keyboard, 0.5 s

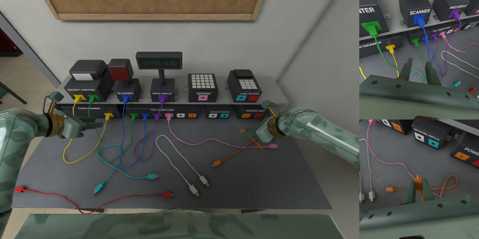R 285 500 308, -32 87 38, 76 0 65, 18. L -324 432 311, 37 72 58, 84 0 -54, 34. Base. Head 0 53. Camera 629, 0 80 60, 100 0 0

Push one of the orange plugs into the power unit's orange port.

R> d63 f26 w38 e33 x18
